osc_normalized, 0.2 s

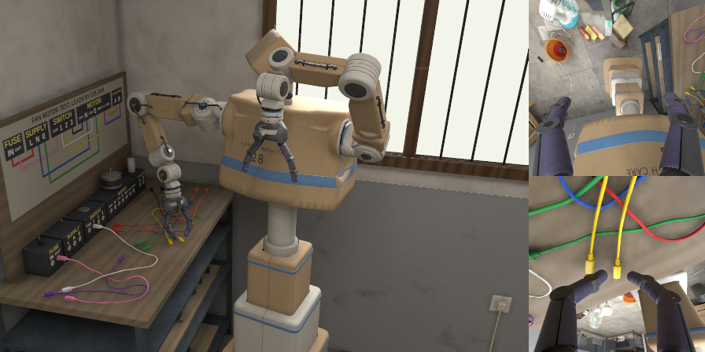R 60 -387 28, 13 27 -96, -89 45 0, 27, tips 0 -21 146, 0 22 146. L 276 69 452, 0 0 -100, 0 -100 0, 126, tips 0 75 146, 0 -74 147. Base. Camera 1459 610 981, -84 -39 -38, -44 90 3

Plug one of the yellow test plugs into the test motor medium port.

[0.000, 0.004, -0.062, 0.000, 0.000, 0.000, 0.69, 0.000, 0.016, 0.000, 0.000, -0.014, 0.000, 0.000, 0.000, 0.000, 0.000, 0.000, 0.000, -1.00, 0.000, 0.000, 0.000, 0.000, 0.000, 0.000, 0.000, 0.000, 0.000]
